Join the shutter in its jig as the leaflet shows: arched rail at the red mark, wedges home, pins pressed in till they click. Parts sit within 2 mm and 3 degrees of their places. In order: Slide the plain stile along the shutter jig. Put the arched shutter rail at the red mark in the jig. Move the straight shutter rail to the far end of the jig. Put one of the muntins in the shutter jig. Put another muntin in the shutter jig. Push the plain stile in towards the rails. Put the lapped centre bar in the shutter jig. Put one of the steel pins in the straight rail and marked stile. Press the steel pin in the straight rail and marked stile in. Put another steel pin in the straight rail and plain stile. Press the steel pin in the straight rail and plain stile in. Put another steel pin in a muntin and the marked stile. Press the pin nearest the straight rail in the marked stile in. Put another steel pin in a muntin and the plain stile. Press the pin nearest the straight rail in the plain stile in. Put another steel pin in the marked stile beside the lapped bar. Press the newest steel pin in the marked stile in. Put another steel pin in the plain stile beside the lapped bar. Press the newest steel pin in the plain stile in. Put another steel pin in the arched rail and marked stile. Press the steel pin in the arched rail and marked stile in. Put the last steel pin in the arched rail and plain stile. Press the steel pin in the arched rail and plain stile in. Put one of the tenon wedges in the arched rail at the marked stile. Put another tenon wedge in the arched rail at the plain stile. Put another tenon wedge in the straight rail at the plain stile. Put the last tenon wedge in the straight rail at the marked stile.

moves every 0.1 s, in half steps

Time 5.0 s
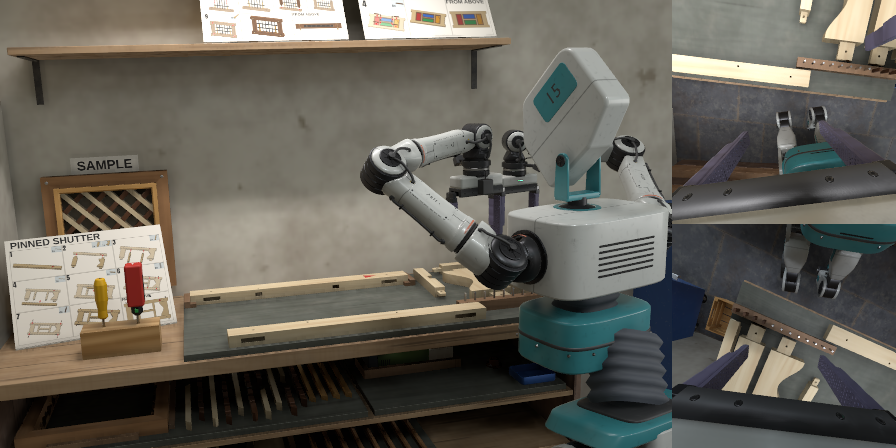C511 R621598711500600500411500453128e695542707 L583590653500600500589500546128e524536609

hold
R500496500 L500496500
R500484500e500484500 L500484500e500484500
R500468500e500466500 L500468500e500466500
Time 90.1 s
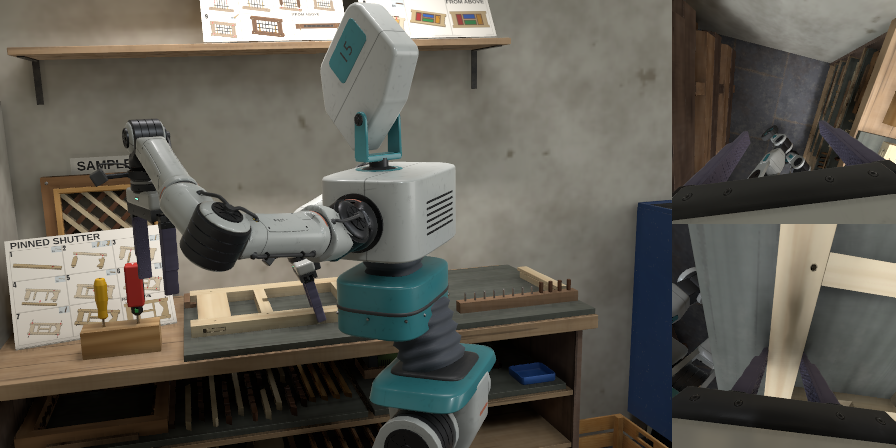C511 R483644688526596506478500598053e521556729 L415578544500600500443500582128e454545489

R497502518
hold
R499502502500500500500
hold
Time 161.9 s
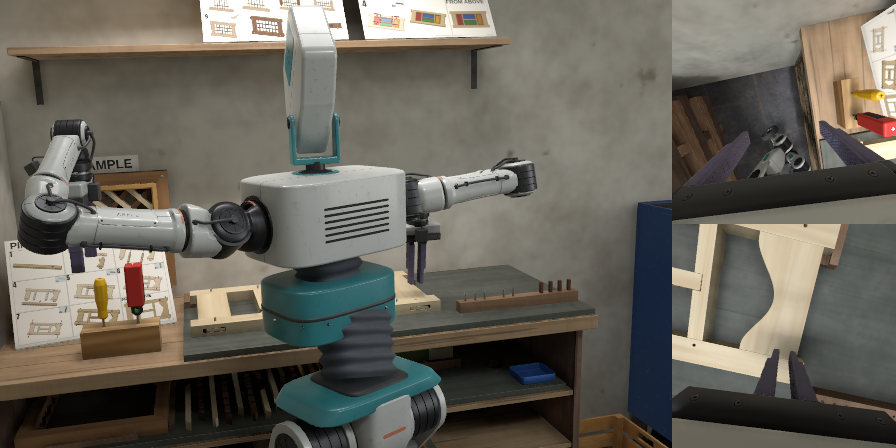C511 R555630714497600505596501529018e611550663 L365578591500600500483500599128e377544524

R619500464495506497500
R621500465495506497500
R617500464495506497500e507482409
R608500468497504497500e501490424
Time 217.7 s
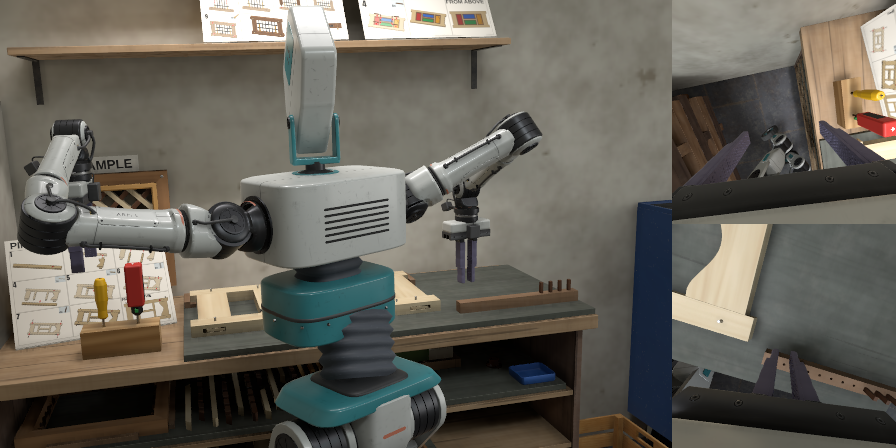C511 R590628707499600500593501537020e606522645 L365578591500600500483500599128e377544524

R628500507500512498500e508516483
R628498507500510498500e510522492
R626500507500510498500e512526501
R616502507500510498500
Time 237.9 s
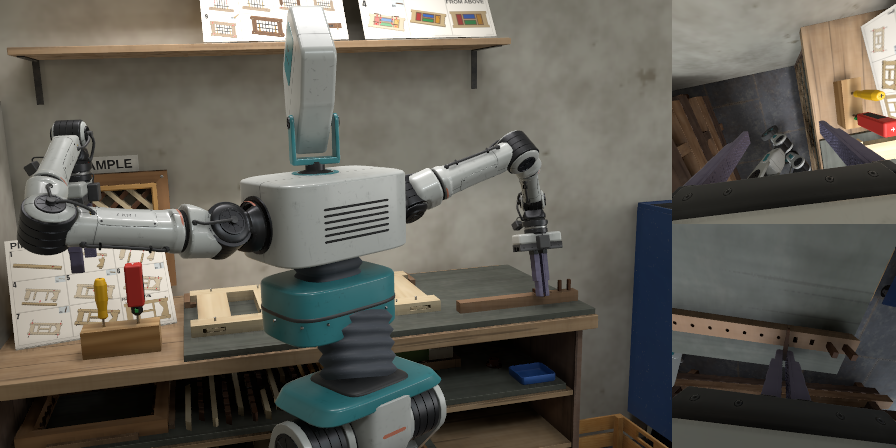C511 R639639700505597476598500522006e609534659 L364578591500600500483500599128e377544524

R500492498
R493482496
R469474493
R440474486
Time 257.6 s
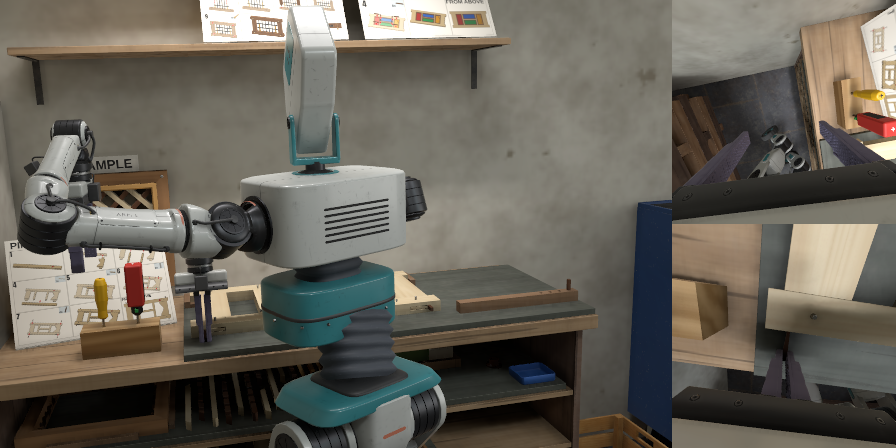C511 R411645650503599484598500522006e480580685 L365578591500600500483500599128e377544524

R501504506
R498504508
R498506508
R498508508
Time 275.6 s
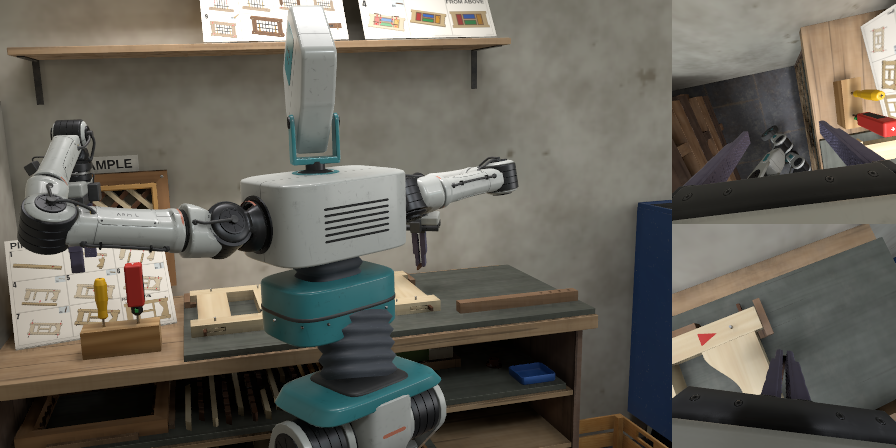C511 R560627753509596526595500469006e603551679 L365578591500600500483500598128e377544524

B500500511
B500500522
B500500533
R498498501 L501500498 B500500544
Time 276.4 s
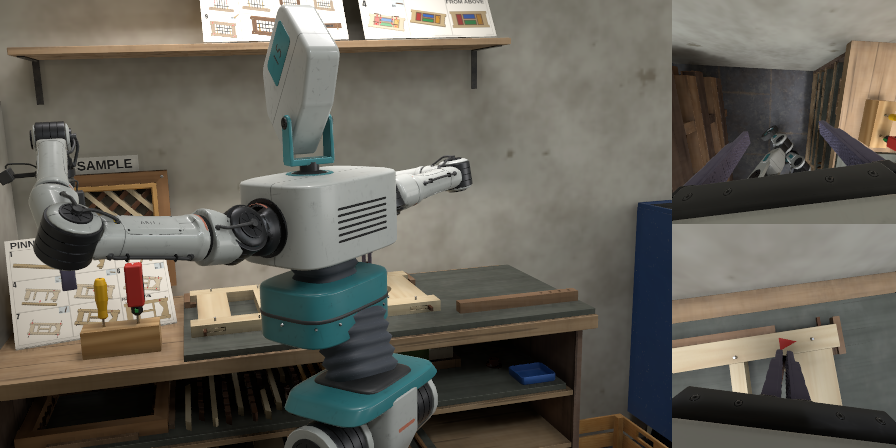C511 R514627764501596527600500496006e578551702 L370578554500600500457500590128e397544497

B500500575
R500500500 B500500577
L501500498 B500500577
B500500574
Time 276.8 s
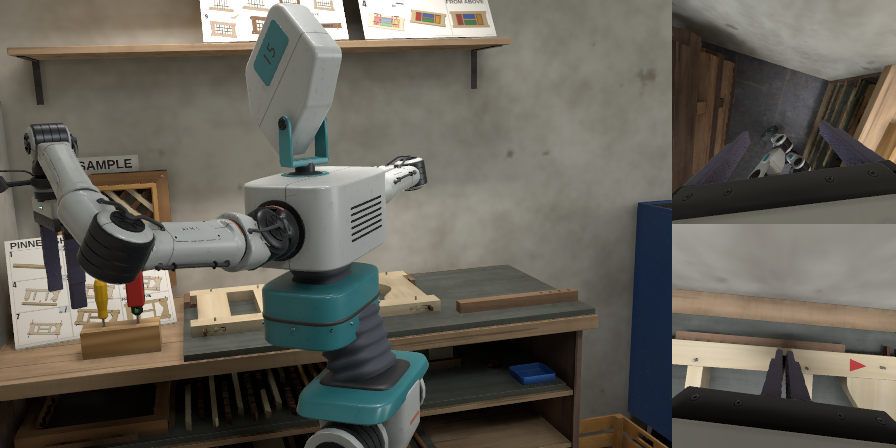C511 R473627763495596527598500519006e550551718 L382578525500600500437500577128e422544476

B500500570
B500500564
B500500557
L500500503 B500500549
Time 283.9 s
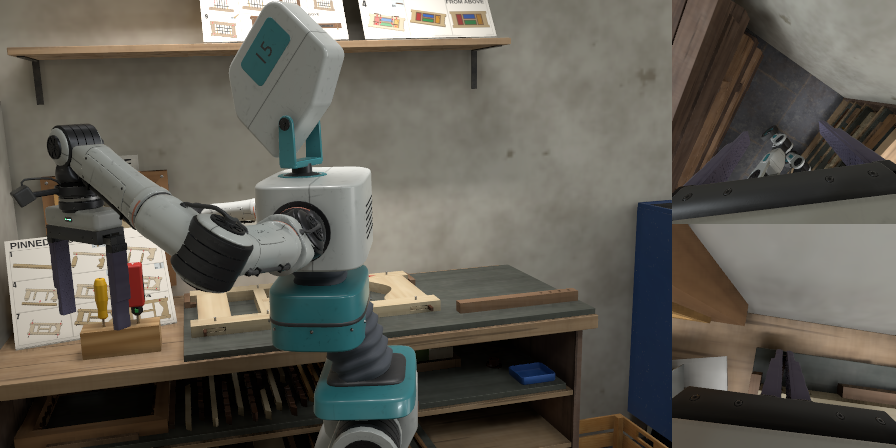C511 R386644760493596528597500523007e463572722 L403578497500600500419500558128e458544459

R501510494
hold
hold
hold
hold
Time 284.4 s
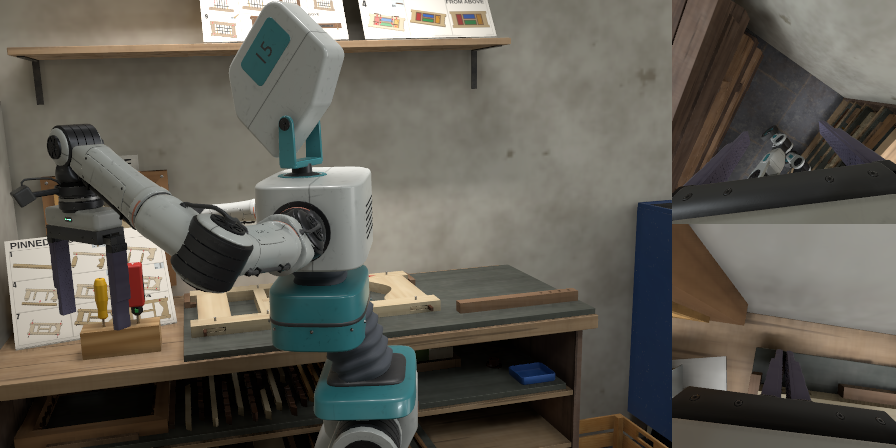C511 R386644760493596528597500523006e463572722 L403578497500600500419500558128e458544458

R501502494
hold
R500498500
R500496500
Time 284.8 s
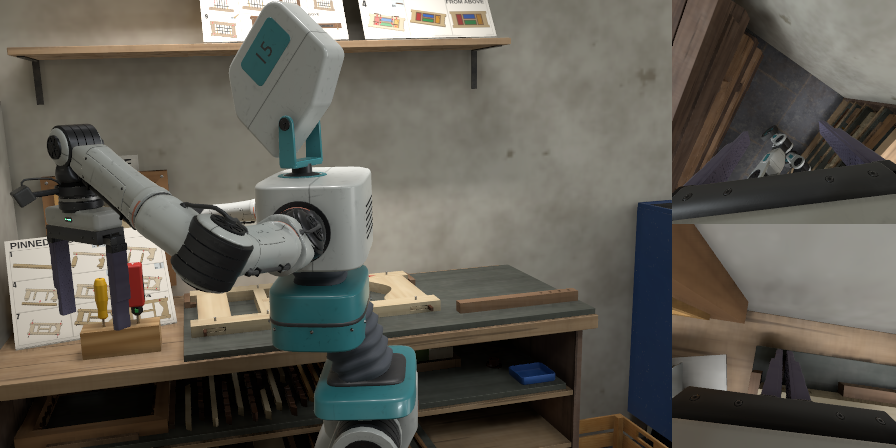C511 R386645760494596528597500523006e463572722 L403578497500600500419500558128e458544458

R501496497
R501494497
R501492497
R501492494
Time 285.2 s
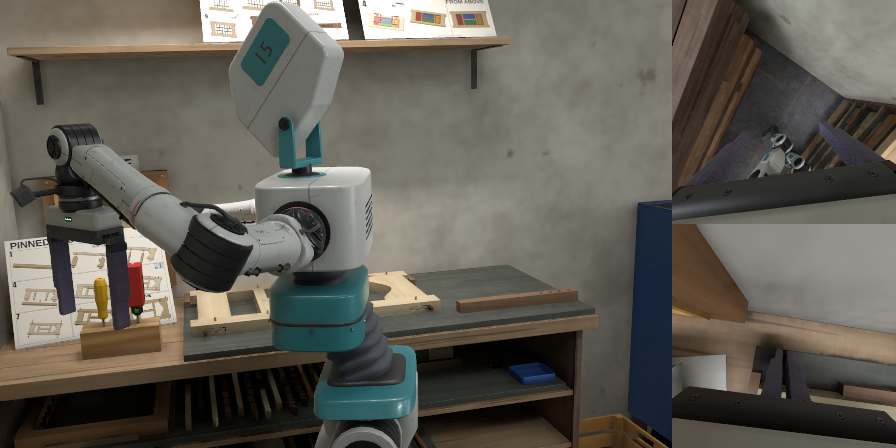C511 R386644759494596528597500523006e463572722 L403578497500600500419500558128e458544459

R501492494
R501492497
R501492497
R502492496
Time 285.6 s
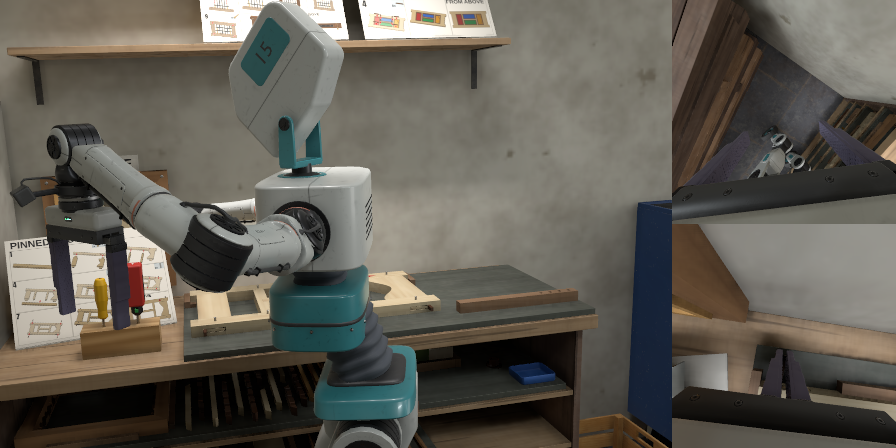C511 R386643759494596528597500523007e464571723 L403578497500600500419500558128e458544459

R501492494
hold
hold
hold
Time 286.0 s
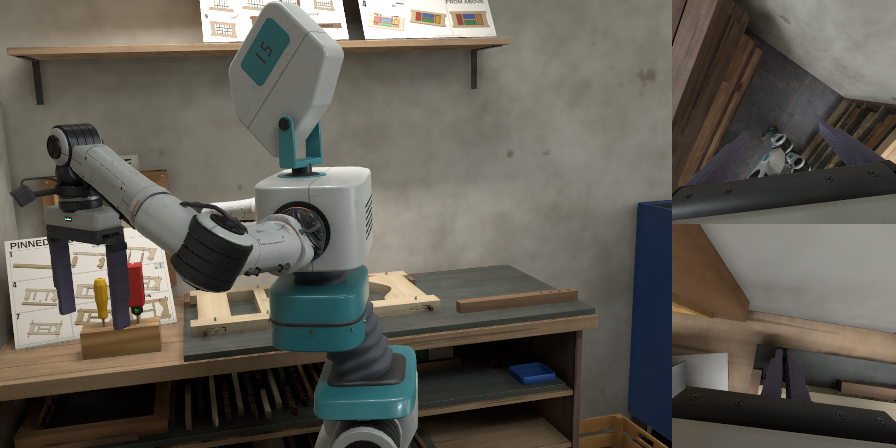C511 R387643759494596528597500523006e464571723 L403578497500600500419500558128e458544459

R501498497497500499500
R502500496494500499500
R501502494493500500500
R502502492494500499500
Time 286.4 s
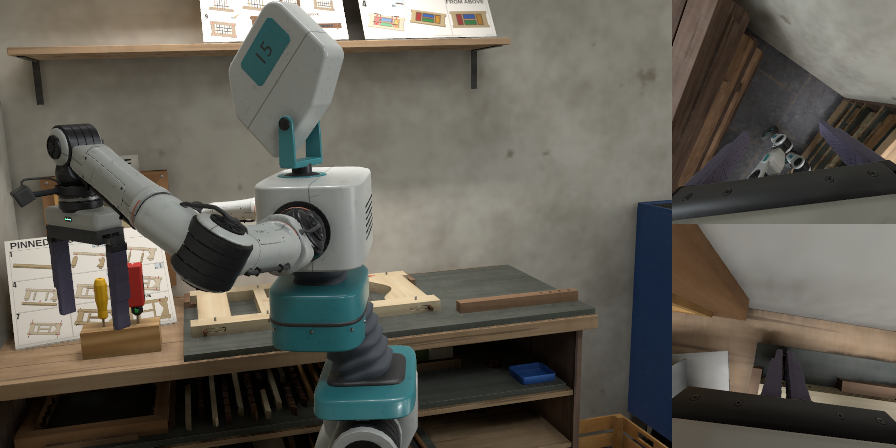C511 R387643758494597525597500523006e464571722 L403578497500600500419500558128e458544458

R504502491
R504500491
R504500491
R502500489
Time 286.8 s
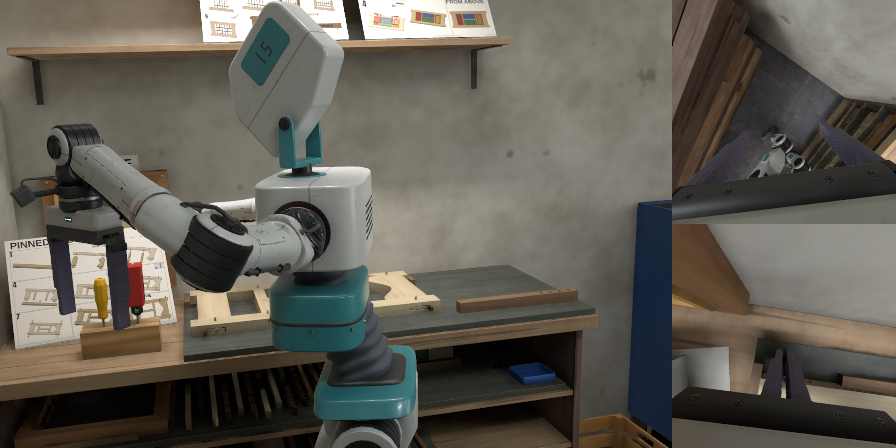C511 R387643756494597525597500523006e464571723 L403578497500600500419500558128e458544458

R502500489503500501500
R504500491
R504500491
R504500491
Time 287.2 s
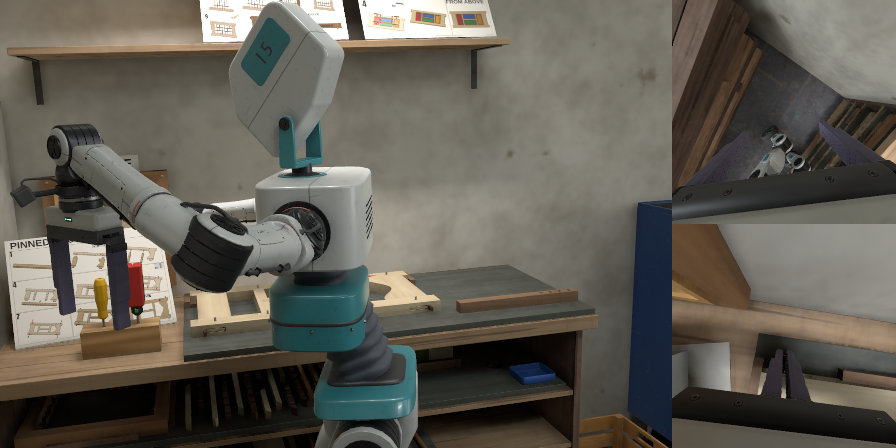C511 R388643753494596526597500523006e466571723 L403578497500600500419500558128e458544458

R502500489
R502500489
R504500491502502499500
R504500491
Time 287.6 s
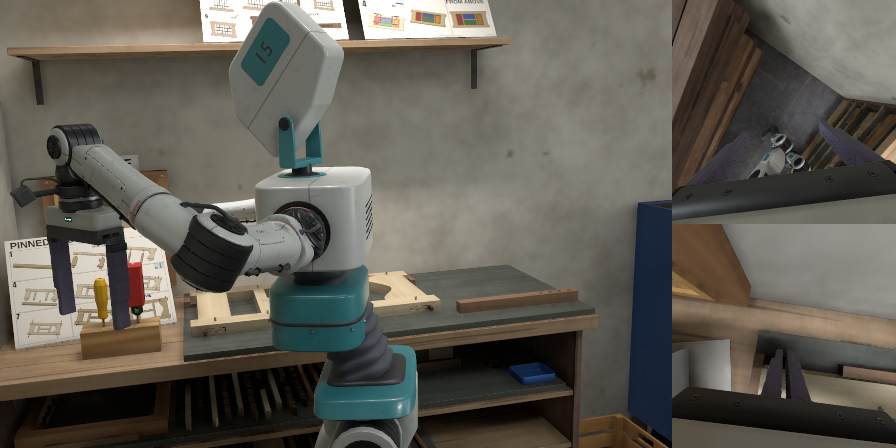C511 R388643752494596527598500522006e467571724 L403578497500600500419500558128e458544459

R503500486
R504500483
R504500481497498499500
R502498499500500500500
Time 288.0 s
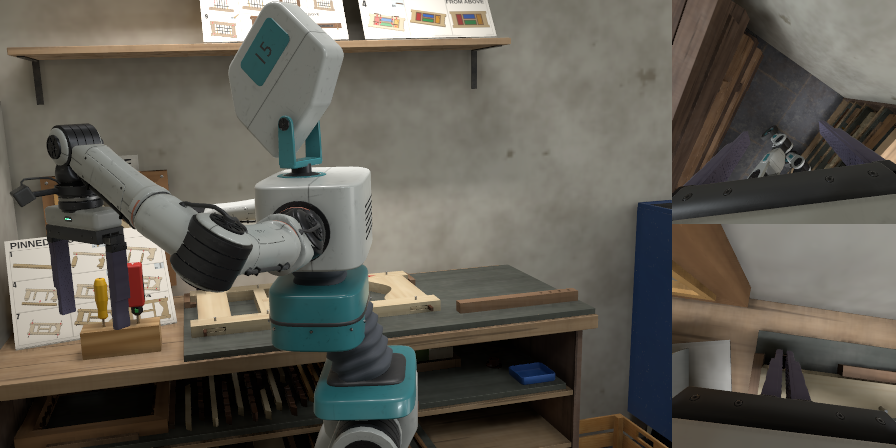C511 R388643752493596528598501522006e468571724 L403578497500600500419500558128e458544459

R501500497497500499500
hold
R500500496499498498500
hold
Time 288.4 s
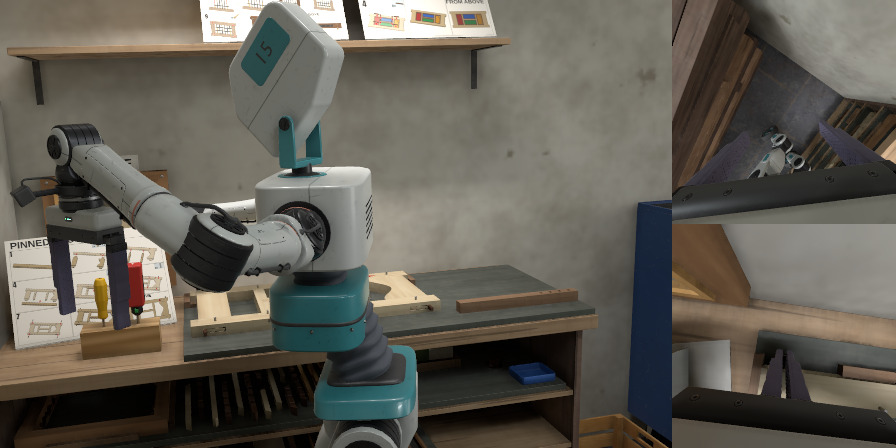C511 R388643752494596528598500522006e467571724 L403578497500600500419500558128e458544458

hold
R501500497
R501500497500500500514
hold
hold
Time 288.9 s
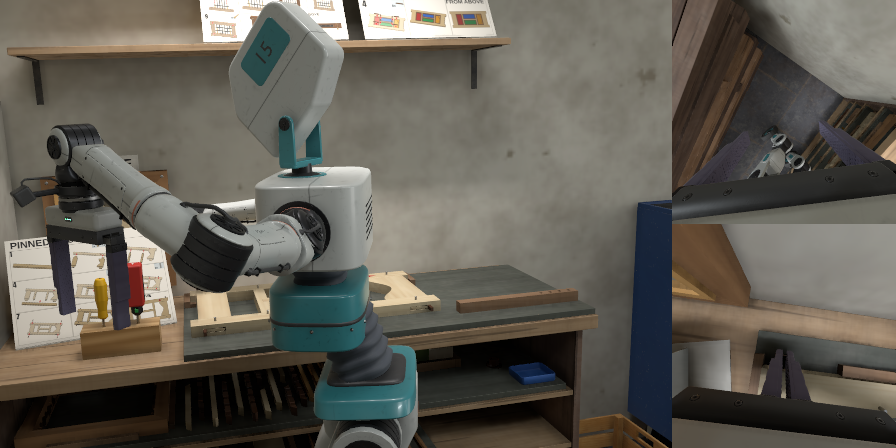C511 R388643752494596528598500522014e467571724 L403578497500600500419500558128e458544458

hold
hold
hold
R500488500
R500472500
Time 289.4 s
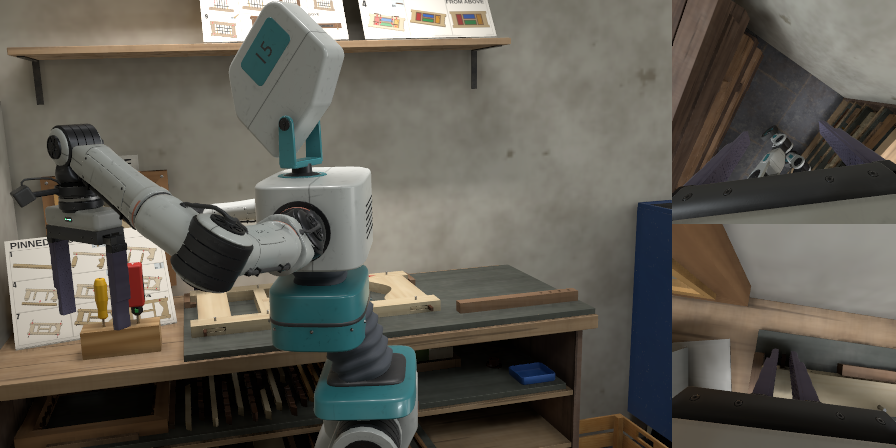C511 R388642752494596528598500522020e467571724 L403578497500600500419500558128e458544458

R500448500
R503428493
R521420470496500498500
R541422446492500498500
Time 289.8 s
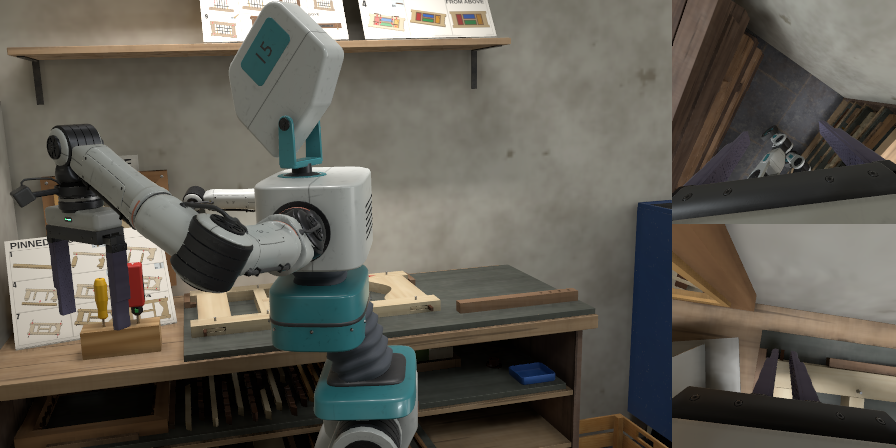C511 R390628749494596527597500522020e469567725 L403578497500600500419500558128e458544458

R558432423489500498500
R570446409485500495500
R575458401485502495500
R577464397482502495500
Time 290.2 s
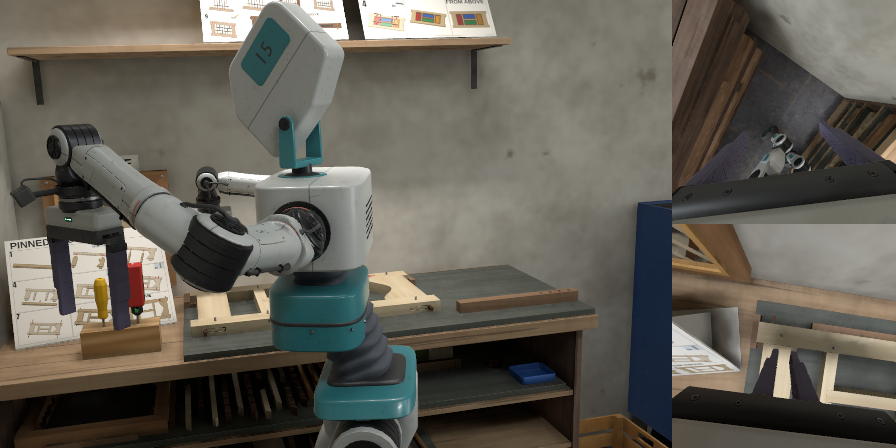C511 R405615730495598519598500522020e481562729 L403578497500600500419500558128e458544459

R579464396482500495500
R576464400482500495500
R571468406484500493500
R561472417485500495500
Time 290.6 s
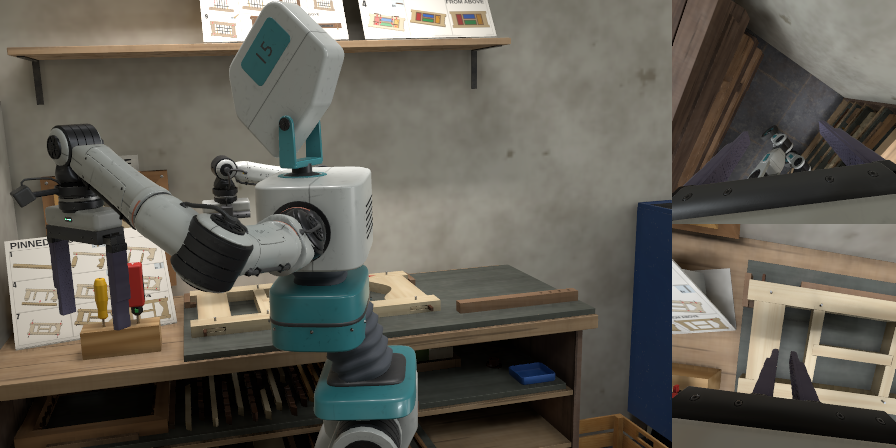C511 R421607708498600508597500522020e490558730 L403578497500600500419500558128e458544459

R550478433488500496500
R538484448491500496500
R527490464493502497500
R517494478493502497500
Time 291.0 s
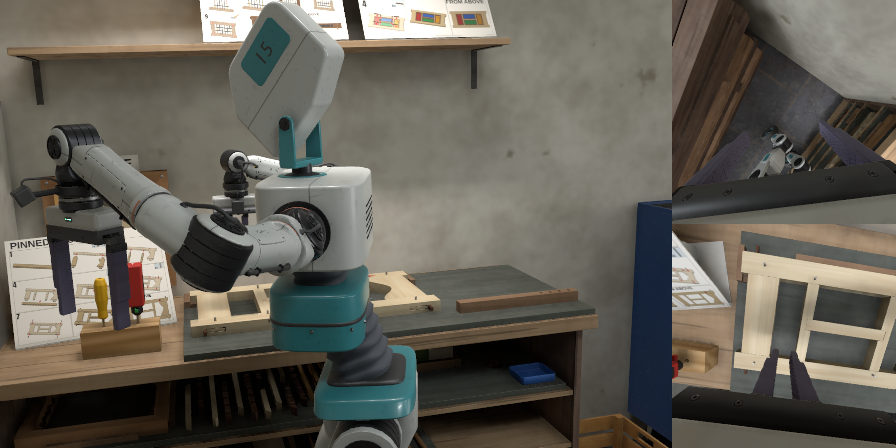C511 R430603697499600502598500522020e494557730 L403578497500600500419500558128e458544459

R507496489496500498500
hold
hold
hold
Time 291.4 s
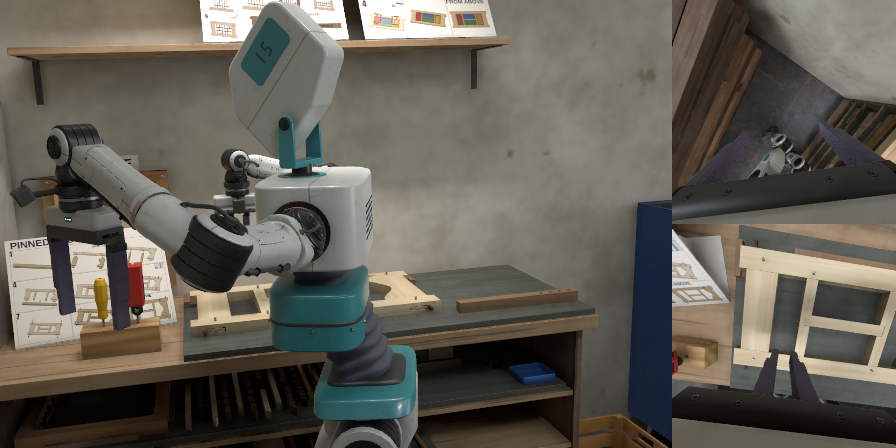C511 R431603695500600500598500522020e494557730 L403578497500600500419500558128e458544458

hold
hold
hold
hold
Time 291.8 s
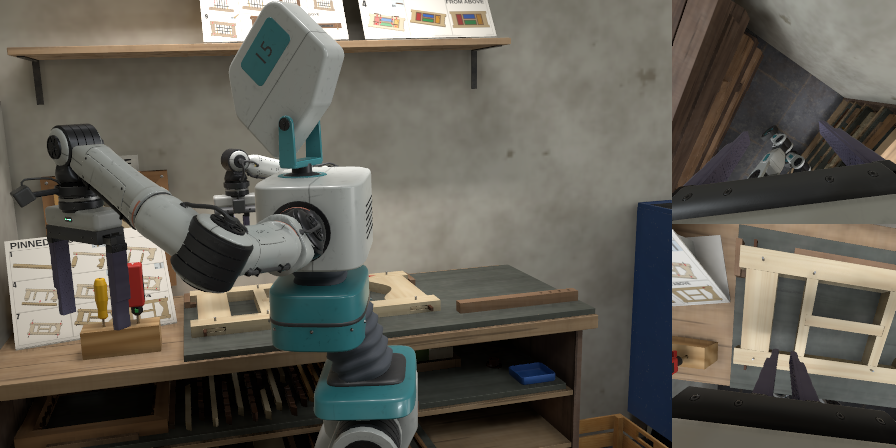C511 R431603695500600500598500522020e494557730 L403578497500600500419500558128e458544458

hold
hold
hold
hold
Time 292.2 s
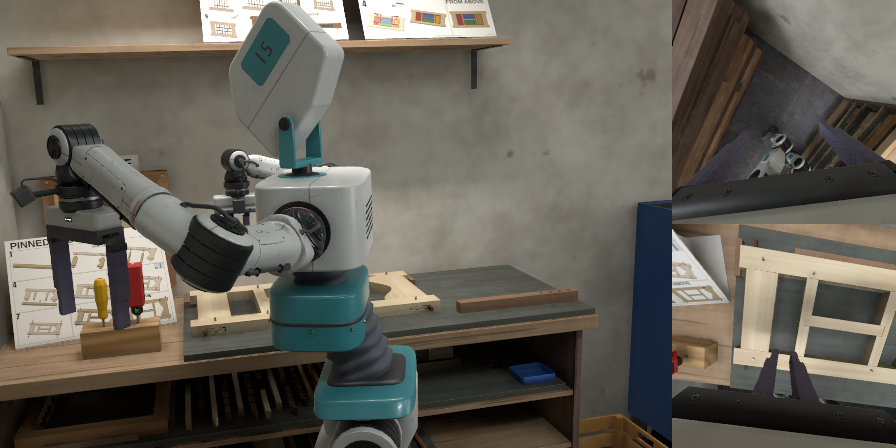C511 R431603695500600500598500522020e494557730 L403578497500600500419500558128e458544458

done
